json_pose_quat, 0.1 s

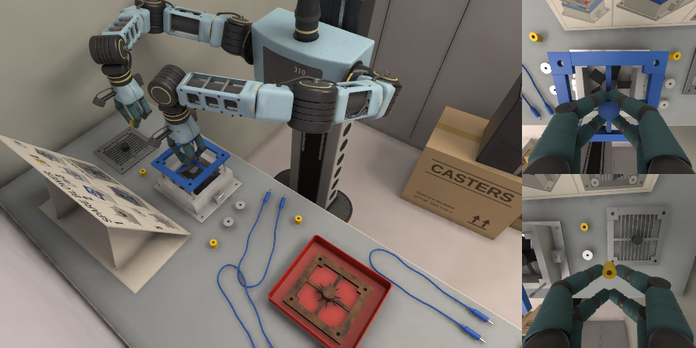R 448 -303 141, 0 0 -100, 0 -100 0, 12, tips 19 -13 130, 19 15 131, -19 6 128, -19 -5 128. L 454 -82 140, 0 0 -100, 0 -100 0, 0, tips 19 6 131, 19 -8 131, -19 -11 131, -19 11 131. Base. Camera 786 460 806, -47 -41 -78, -63 78 -3
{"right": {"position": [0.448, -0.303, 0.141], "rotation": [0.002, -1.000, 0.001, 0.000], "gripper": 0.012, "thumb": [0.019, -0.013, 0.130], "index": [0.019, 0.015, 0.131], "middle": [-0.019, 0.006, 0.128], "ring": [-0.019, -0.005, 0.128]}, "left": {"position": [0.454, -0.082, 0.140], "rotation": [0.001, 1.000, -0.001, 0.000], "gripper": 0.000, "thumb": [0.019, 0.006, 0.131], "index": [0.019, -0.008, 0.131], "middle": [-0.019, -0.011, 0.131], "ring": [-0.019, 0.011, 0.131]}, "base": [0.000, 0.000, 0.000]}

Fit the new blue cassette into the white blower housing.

{"right": {"gripper": 0.000, "thumb": [0.019, -0.002, 0.126], "index": [0.019, -0.003, 0.123], "middle": [-0.019, -0.004, 0.123], "ring": [-0.019, 0.004, 0.123]}, "left": {"position": [0.454, -0.081, 0.138], "thumb": [0.018, 0.001, 0.129], "index": [0.019, -0.001, 0.128], "middle": [-0.019, -0.002, 0.128], "ring": [-0.019, 0.003, 0.128]}}
